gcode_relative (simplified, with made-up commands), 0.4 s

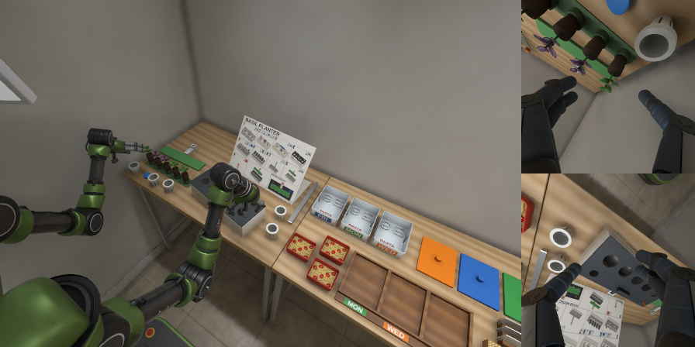R 620 -172 206, 10 16 -98, -63 77 7, 73, tips 0 -46 146, 12 45 147, -12 44 147. L 642 532 143, 71 -3 -71, -35 85 -39, 83, tips 0 51 145, 12 -49 146, -12 -49 146. Base. Camera 163 -526 976, 60 38 -71, 55 -83 2

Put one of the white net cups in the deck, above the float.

T1 G91 G1 X0.0 Y0.0 Z0.0 A0.0 B0.0 C0.0 S73.6
T2 G91 G1 X-5.2 Y1.3 Z-8.3 A4.8 B10.3 C-11.1 S83.7
